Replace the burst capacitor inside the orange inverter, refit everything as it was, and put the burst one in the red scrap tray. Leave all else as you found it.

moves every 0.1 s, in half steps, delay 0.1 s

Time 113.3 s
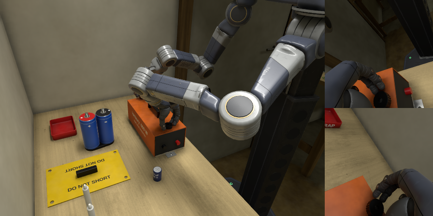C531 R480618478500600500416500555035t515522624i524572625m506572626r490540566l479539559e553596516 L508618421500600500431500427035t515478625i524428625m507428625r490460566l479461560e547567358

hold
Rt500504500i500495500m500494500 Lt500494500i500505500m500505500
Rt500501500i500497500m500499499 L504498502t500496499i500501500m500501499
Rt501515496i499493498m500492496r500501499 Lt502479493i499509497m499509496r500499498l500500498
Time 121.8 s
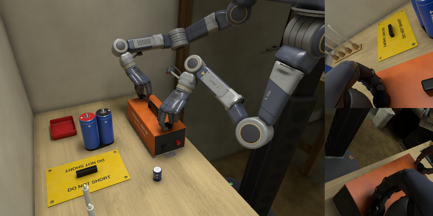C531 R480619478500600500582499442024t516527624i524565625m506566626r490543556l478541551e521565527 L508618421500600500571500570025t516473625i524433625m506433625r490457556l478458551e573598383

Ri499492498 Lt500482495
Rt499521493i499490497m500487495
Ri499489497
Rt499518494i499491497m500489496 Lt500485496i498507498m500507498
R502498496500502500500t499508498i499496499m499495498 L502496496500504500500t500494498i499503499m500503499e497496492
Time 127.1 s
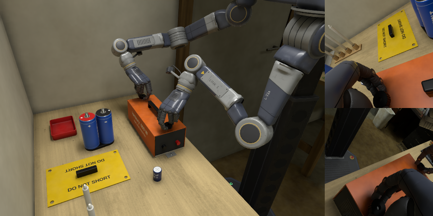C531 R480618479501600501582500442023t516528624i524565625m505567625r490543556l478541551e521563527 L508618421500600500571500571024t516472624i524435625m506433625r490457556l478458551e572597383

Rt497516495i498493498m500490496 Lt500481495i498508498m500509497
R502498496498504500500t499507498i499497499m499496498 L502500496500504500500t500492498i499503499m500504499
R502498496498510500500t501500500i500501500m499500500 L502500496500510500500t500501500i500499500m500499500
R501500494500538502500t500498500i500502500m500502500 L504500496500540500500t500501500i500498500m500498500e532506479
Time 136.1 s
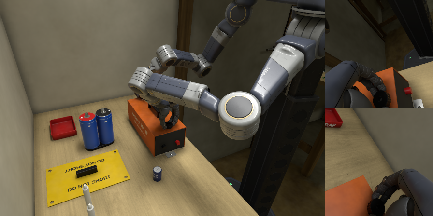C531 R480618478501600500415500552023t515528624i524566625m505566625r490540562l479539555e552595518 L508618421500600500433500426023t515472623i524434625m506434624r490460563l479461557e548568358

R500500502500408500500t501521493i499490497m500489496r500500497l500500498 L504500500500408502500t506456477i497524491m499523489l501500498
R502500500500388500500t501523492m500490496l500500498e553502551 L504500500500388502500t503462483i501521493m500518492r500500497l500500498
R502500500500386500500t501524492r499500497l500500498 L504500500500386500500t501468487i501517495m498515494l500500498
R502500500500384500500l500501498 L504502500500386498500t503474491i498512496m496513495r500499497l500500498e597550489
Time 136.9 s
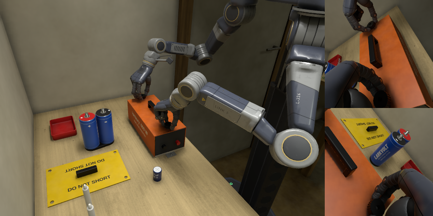C531 R480618478501600502443502418023t515528624i524566625m506566625r490541557l479541551e556587540 L508618421500600500571500429025t515473624i524433625m506434625r490459557l478460552e582586353

R500500500498390500500r500501499l500501500 L500500500498390500500t502483496i499508498m500508497r500498499l500499499
R500500500498396498500t502525491m500488495r500502499 L502500500498396500500t502478493i498511497m500510496
R500500498498402498500 L502500500498402500500t502476492i498512496m500511495
R502500498500406498500e418444459 L502502500498406500500m500511496e454506546
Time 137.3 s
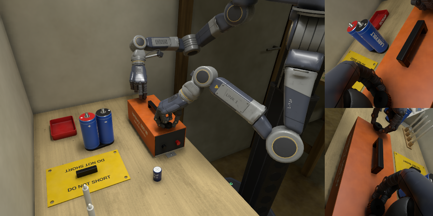C531 R479618478500600501519501402023t515528624i524566625m506566625r490542556l478542551e539575541 L508618421500600501600500502024t515473624i524434625m506435625r490457556l478459551e589598372

R502500498500408500500 L504502498498408500500i499511497
R502500498500410500500 L502500498498410500500t502475492m500511496
R502498498500432500500 L502500500498432500500
R502498498502458500500 L502500500498458500500t502477493
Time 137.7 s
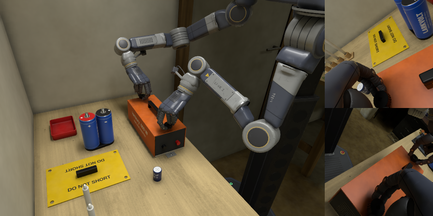C531 R479618478500600500579500438023t515528624i524566625m506566625r490543556l478542551e521563529 L508618421499600501575500567024t515473624i524434625m506435625r490457556l478459551e574598382

R504500498502472500500 L502500500498472498500t502479493i498509497m500510496
R504500498500476500500 L502500500498476498500t502481494m500509496
R502500498500478500500 L500496502500478500500t502482495i498508498m500508497e493502529
R502500498500478500500 L500496502502478500500t502481495m500509497e519516558
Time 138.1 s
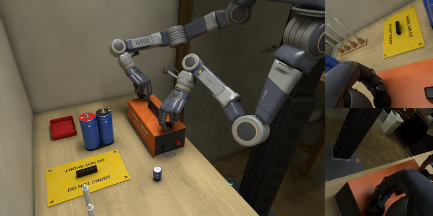C531 R479618478500600500589500455023t515528624i524566625m506566625r490543556l478542551e518561524 L508618421500600500560500580024t515473624i524434625m506434625r490457556l478459551e570597387

R502498500500476500500t501524492m500489496 L502500500500478500500t503479493i498510497m499510496e533520573
R502500500500476500500 L502502498498478500500t504479494e531512572
R502500498502478500500t501522492i498490497 L500502498498476500500t503480494i499510497e524506566
R504500498502480500500t501515495i499493498m500492497 L502502498500478500500t503478493i499511497m500510496e517502557
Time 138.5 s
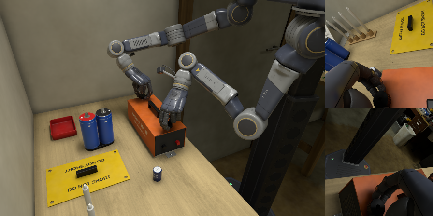C531 R479618478501600500595499470023t514528624i524566625m506567625r490543556l478542551e516559521 L508618421500600500547500589024t516473624i523434625m505435625r490457556l478459551e575600399

R504500498500488500500 L504500498500488500500t502477492
Rt502520494i498491498m499490497
Rt502522493i498491497m499490496 L502500498
Rt503529490i498487496m499486495 Li498512496m500511496
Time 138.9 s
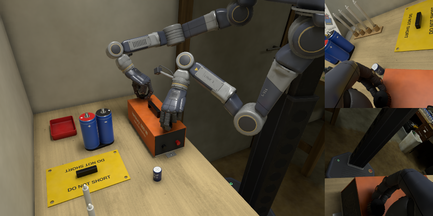C531 R479618478501600500597499477023t515528623i524566625m506567625r490543556l478542551e515558519 L508618421500600500539500592024t516473624i524434625m505435625r490457556l478459551e578600406

Rt503533487i498485495m500484494
R502498498t504536484i497483494m500482492 Lt502476492
Rt504535485i497483494m500483493
Rt503530488i498486495m499485494 L504498498t502475492
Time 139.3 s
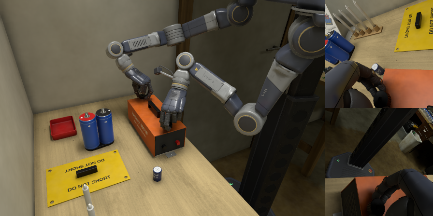C531 R479618478501600500597499477023t515528624i523566625m506566625r490543556l478542551e515558519 L508618421500600500540500592023t516473624i524434625m505435625r490457556l478459551e578600406

Rt502522493i499490497m500489496r500501499l500500499 Lt501476492
Rt501517495i499492498m500492497 Lt501477492
Rt501515496i499493498m500493497 Lt501478493
Rt500513497i499495499m500494498 Li498511497m501510496
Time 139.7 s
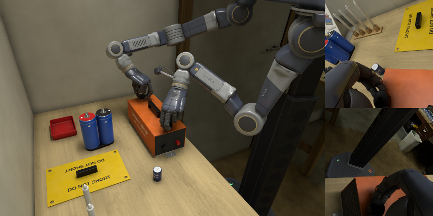C531 R479618478501600500597499477024t515528624i524566625m506567625r490544555l478542550e515558519 L508618421500600500540500592024t516473624i524434625m505435625r490457556l478459551e578600406

R504492500t500511497 L502492498t501481494i498510497m501509497e503498514
R504482500t500510498i499496499m500495499l501500501 L502480498t500482495i498509497m500508497e507498530
R502474500 L502474498t500483496i499508498m500507498e505496534
R502474500t501509498i499496499 L502474498t500484496e503496532
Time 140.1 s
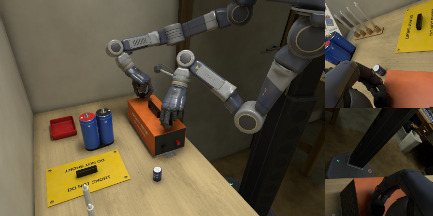C531 R479616478500600500597500477025t514527624i524566625m506567625r490544555l478542551e515557520 L508615421500600500540500592024t515473624i524434625m506435625r490457556l478459551e579600409

R504480500i499497499m500495498 L502482500t501485496e502496522
Rt501508498 Li498508498
Lt501486496
Li498507498m500507497
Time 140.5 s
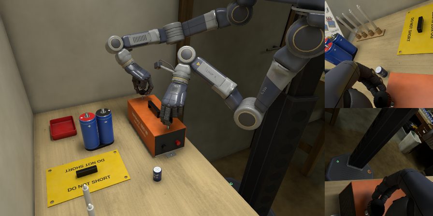C531 R479613478501600500597500477025t514527624i524567625m506567625r490544555l478542551e515556521 L508612421500600500540500592025t515473624i524434625m506434625r490457556l478459551e580599413

hold
Rt501508498m500496499
R504498498 Li499507498
R504496498
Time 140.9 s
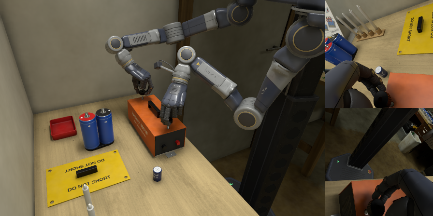C531 R479613478501600500597499477025t514527624i524567625m506567625r490544555l478542551e515556521 L508612421500600500540500592025t515473624i523433625m506434625r490457556l478459551e580599413

R504496498 Lm500506498
hold
hold
R497498506500518500500e501496510 L505486493500504500500
R491498515500540500500 L507478487500510500500e506500503
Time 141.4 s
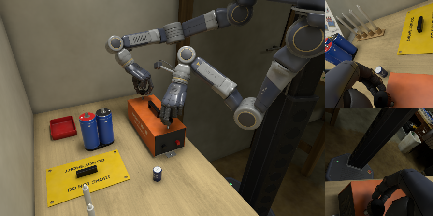C531 R479612478501600500597499475025t514527624i524567625m506568625r490544555l478542551e515556522 L508612421500600500540500592025t515473624i524433625m506434625r490457556l478459551e580599413

R486496521500558502500 L512494473500524500500
R482496526500568502500 L518520460500536500500
R480496528500574500500 L522534452500542500500
R480496526500574500500 L520540450500544500500
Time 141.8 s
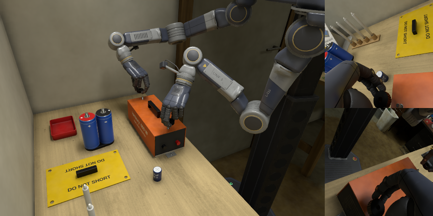C531 R475612483500600500576500435025t514527624i524567625m506568625r490544555l478542551e521560532 L511613414500600500558500581025t515473624i524433625m506434625r490457556l478459551e590602405

R480496526500574502500e541522551 L520540450500544502500
R480496528500574502500e545520550 L520542452500542502500
R480498528500574500500e548526542 L518544458500536500500
R480502528500576500500t501507498e549530534 L517550464500532500500
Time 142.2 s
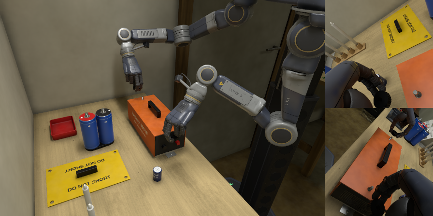C531 R470611490500600500528500404025t514527624i524567625m506568625r490544555l478542551e531565542 L515622404500600500581500558025t515473624i524433625m506434625r490457556l478459551e606603394

R480518528500574502500t501508498m500495498e553534527 L512556475500522502500
R480536526500570502500t501507498e552538517 L507560483500512502500
R488566517500548500500t501509498e540540498 L503558492500506500500
R495592509500524500500t500508499m500496499e525538484 L504550498
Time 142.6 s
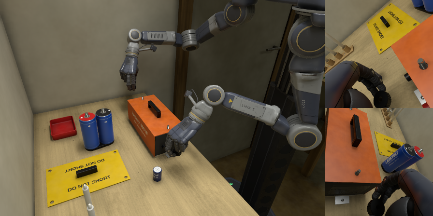C531 R466616495500600500480500402025t515527624i524567625m506567625r490544555l478542551e540571546 L516633399500600500589500546025t515473624i524433625m506434625r490457556l478459551e614601390

R500602502t500509498e514534477 L502540500
R502594498500502502500t500511497i499496499m500495498e506526475 L502532500
R504574500t501512497i499495499m500494498 L502522500
R504554500 L502514500
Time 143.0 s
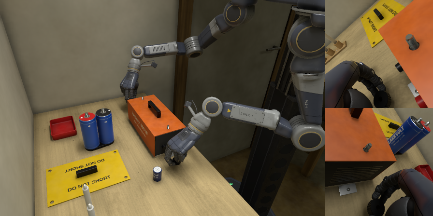C531 R465639496500600500469500405025t514527624i524567625m506567625r490544555l478542551e544579541 L517644399500600500589500545025t515473624i524433625m506434625r490457556l478459551e616601389

R502534498t501509498i499496499 L502512500
R502520500t501507498i499497499m500495498 L502510500
R502510500 L502506500
hold
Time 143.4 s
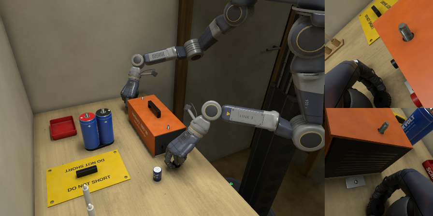C531 R465646496500600500469500405025t515527624i524567625m506567625r490544555l478542551e544581539 L517646399500600500589500545025t515473624i524433625m506434625r490457556l478459551e616601389

Rm500496499
hold
Rt500506499i500498500m500497499 Lt500490498i499505499m500505499
Rt500502500i500499500m500499500 Lt500497499i500502499m500502499
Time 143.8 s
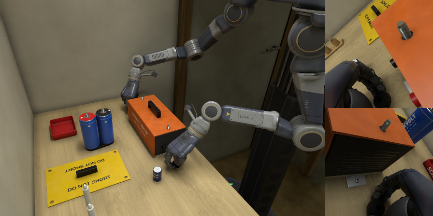C531 R465646496500600500469500405025t515527624i523567625m506567625r490544555l478542551e544581539 L517646399500600500589500545025t515473624i524433625m506434625r490457556l478459551e616601389

Rt500499500i500501500m500501500 Lt500501500i500499500m500499500
Rt500498500i500502500m500502500 Lt500502500i500498500m500498500
Rt500497500i500503500m500503500 Lt500503500i500497500m500497500
Rt500496500i500504500m500504500 Lt500504500i500496500m500496500
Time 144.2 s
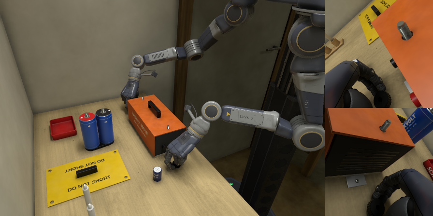C531 R465646496500600500469500405029t515525624i524569625m506569625r490544555l478542551e544581539 L517646399500600500589500545029t515476624i524431625m506432625r490457556l478459551e616601389

Rm500504500r500499502l500499501 Lt500504500i500495500m500494500r500500503l500500503
Rt500497500i500503500r500497504l501497503 Lr500501504l500501503
Rr500496505l500498505 Lr500502507l501502506
Rr500498506 Ll501501503
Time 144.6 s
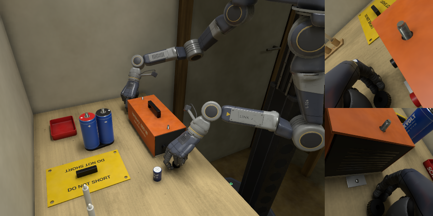C531 R465646496500600500469500405037t515521624i524573625m506573625r490541558l479540553e544581539 L517646399500600500589500545038t515480624i524426625m506426625r490458559l478459554e616601389

R502496498l500500502 L502496498r499499503l500500503
R502484498l501500502 L502478498r500500502l500500502
R502472500r500500502 L502456500r500500502
R504464500500502500500r500500502l500500502 L502432500
